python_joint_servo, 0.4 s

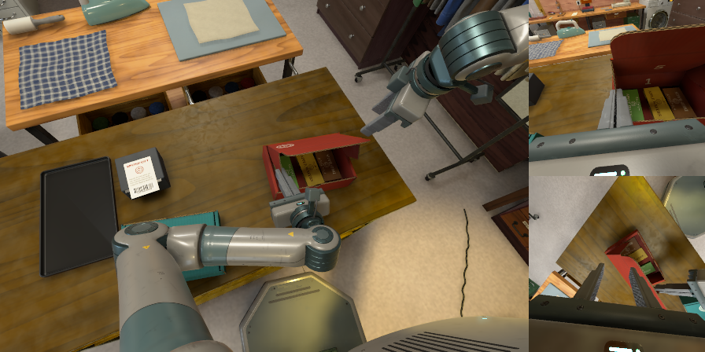R joints 100 39 -105 129 -105 76 44, 528 -146 285, 26 4 -97, -73 67 -16, 55. L joints 42 25 -98 129 -23 -108 96, 500 67 129, 87 4 -49, 7 -100 4, 2. Torso joints 874. Base. Camera 215 211 781, 40 -14 -91, -21 -98 5
right.servo_j([1.751, 0.682, -1.836, 2.254, -1.827, 1.326, 0.769])
right.gripper.move(0.055)
left.servo_j([0.729, 0.433, -1.710, 2.246, -0.399, -1.877, 1.668])
left.gripper.move(0.002)
torso.move(0.874)
base.move(0.000, 0.000, 0.000)

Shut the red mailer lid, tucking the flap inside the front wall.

right.servo_j([1.754, 0.423, -1.871, 2.069, -1.721, 1.299, 0.175])
right.gripper.move(0.057)
left.servo_j([0.729, 0.432, -1.713, 2.248, -0.408, -1.881, 1.669])
left.gripper.move(0.000)
torso.move(0.872)
